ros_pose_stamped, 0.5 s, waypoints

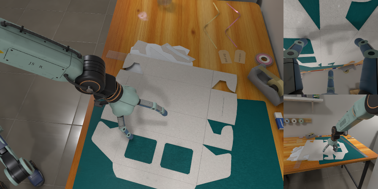R 441 567 45, 28 42 -86, -27 90 35, 136, tips 0 -75 147, 66 38 147, -66 38 146. Camera 748 318 720, -45 36 -82, 63 78 0
pose: {position: {x: 0.4407, y: 0.5666, z: 0.0446}, orientation: {x: -0.104, y: 0.959, z: 0.202, w: 0.170}}
gripper: {position: 0.1356}
thumb: {thumb_x: 0.0000, thumb_y: -0.0752, thumb_z: 0.1473}
index: {index_x: 0.0658, index_y: 0.0382, index_z: 0.1466}
middle: {middle_x: -0.0658, middle_y: 0.0381, middle_z: 0.1465}

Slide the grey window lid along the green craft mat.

pose: {position: {x: 0.3640, y: 0.5318, z: 0.0424}, orientation: {x: -0.101, y: 0.960, z: 0.200, w: 0.167}}
gripper: {position: 0.1367}
thumb: {thumb_x: 0.0000, thumb_y: -0.0774, thumb_z: 0.1462}
index: {index_x: 0.0657, index_y: 0.0377, index_z: 0.1469}
middle: {middle_x: -0.0657, middle_y: 0.0377, middle_z: 0.1469}
